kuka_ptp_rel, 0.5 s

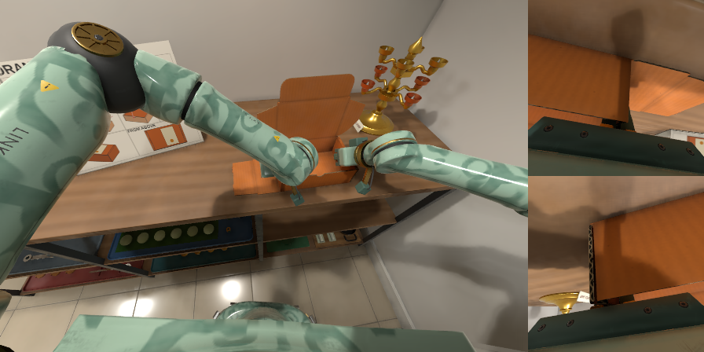R joints 79 57 -82 117 56 -71 81, 581 -228 27, 65 12 -75, -17 98 0, 10. L joints 115 -3 -122 99 87 -85 147, 528 -24 21, 57 10 -82, -18 98 0, 3. Torso joints 221. Base. Head 2 54. Camera 190 2 445, 59 2 -81, 3 -100 0

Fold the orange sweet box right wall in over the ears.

R: PTP_REL {A1 -0.57, A2 0.28, A3 0.07, A4 0.08, A5 -1.15, A6 1.13, A7 -0.21}
R: GRIP(6.8)
L: PTP_REL {A1 0.65, A2 0.22, A3 0.48, A4 0.28, A5 0.91, A6 -0.22, A7 -0.19}
L: GRIP(27.6)
